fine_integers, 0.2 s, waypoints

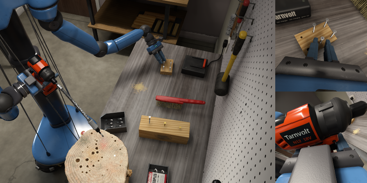R 349 137 453, -43 90 0, 76 36 -55, 65. L 190 792 57, 71 23 -67, 30 -95 0, 21. Base. Camera 1134 203 1214, -55 24 -80, 42 91 -2
34947,13699,45309,-11954,-10408,-4305,6535,18962,79197,5725,-27271,-4256,-12204,2070,0,0,0

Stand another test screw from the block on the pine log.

34865,13703,45461,-11934,-10546,-4437,6382,19219,79396,5049,-27259,-4104,-12345,2070,5,35,-3
